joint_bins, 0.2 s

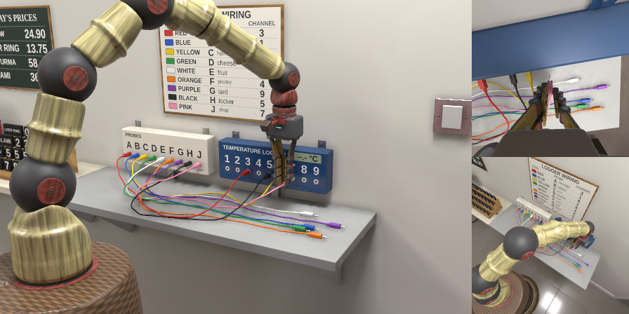R joints 27 19 23 81 1 56 -19, 593 -285 97, 1 0 -100, -14 -99 0, 11. Torso joints 146. Base. Camera -636 -837 549, 83 48 -28, 49 -87 -3

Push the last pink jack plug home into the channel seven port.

126 132 126 123 127 131 114 0 128 128 128 128
